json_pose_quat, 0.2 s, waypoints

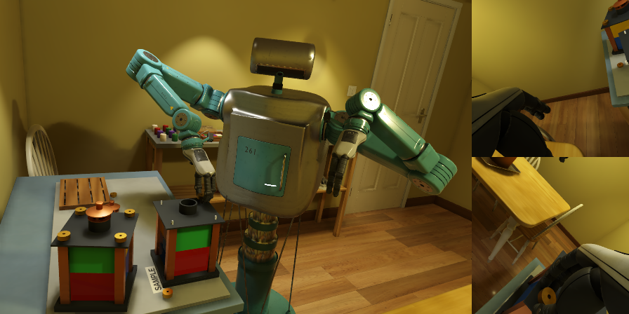R 427 -68 979, -1 -1 -100, 53 84 -1, 24, tips 15 27 124, 24 65 126, 6 66 125. L 379 285 1100, 0 0 -100, -100 0 0, 96, tips 15 12 123, 21 -106 124, 4 -106 125. Base. Camera 1226 361 1384, -88 -37 -29, -42 90 11
{"right": {"position": [0.427, -0.068, 0.979], "rotation": [0.005, -0.279, -0.960, 0.005], "gripper": 0.024, "thumb": [0.015, 0.027, 0.124], "index": [0.024, 0.065, 0.126], "middle": [0.006, 0.066, 0.125]}, "left": {"position": [0.379, 0.285, 1.100], "rotation": [0.001, 0.707, -0.707, 0.000], "gripper": 0.096, "thumb": [0.015, 0.012, 0.123], "index": [0.021, -0.106, 0.124], "middle": [0.004, -0.106, 0.125]}, "base": [0.000, 0.000, 0.000]}

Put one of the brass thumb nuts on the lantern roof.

{"right": {"position": [0.429, -0.067, 0.980], "rotation": [0.000, -0.164, -0.987, 0.001], "gripper": 0.025, "index": [0.024, 0.067, 0.126], "middle": [0.006, 0.068, 0.125]}}
